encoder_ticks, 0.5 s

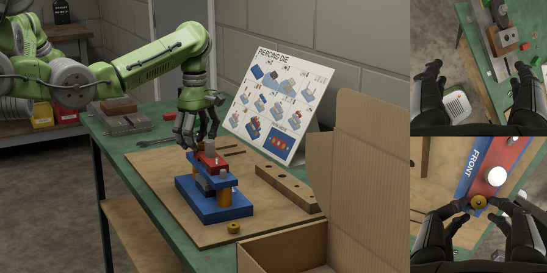R joints -8 -21 81 45 130 134 -67, 485 -138 143, 0 0 -100, -91 -42 0, 35, tips 19 -26 146, 18 25 146, -18 26 147, -18 -26 147. L joints 71 -1 -1 132 150 137 -132, 287 521 166, 44 21 -87, 86 -38 34, 126, tips 18 74 147, 18 -74 147, -18 -74 147, -18 74 147. Torso joints 817. Base. Camera 14 -1324 616, 36 87 -34, 92 -40 -4
1954,1811,2975,2564,3528,3577,1288,35,19,-26,146,18,25,146,-18,26,147,-18,-26,147,2854,2042,2034,3549,3753,3605,547,126,18,74,147,18,-74,147,-18,-74,147,-18,74,147,817,0,0,2048

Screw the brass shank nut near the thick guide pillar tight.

1955,1811,2974,2564,3529,3577,1289,8,19,-10,143,18,6,141,-18,4,141,-18,-4,141,2854,2042,2034,3549,3754,3604,547,126,18,74,147,18,-74,147,-18,-74,147,-18,74,147,817,0,0,2048
